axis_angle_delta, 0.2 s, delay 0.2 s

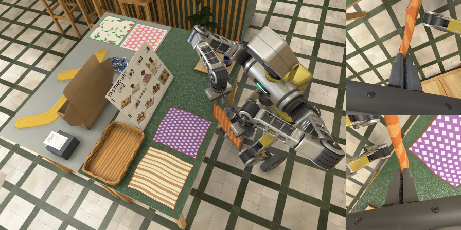R 337 -46 190, 0 0 -100, 100 -3 0, 2. L 342 161 189, 0 0 -100, -100 2 0, 3. Base. Camera 752 489 1186, -17 -50 -85, -88 46 -10

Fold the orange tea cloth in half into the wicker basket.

right position: 0.0 -0.1 0.0; rotation: 0.30 -0.73 0.62 0.1; gripper: 0.0
left position: 0.0 0.0 0.0; rotation: 0.92 -0.01 0.38 0.1; gripper: 0.2
base: -1.6 -0.3 13.8
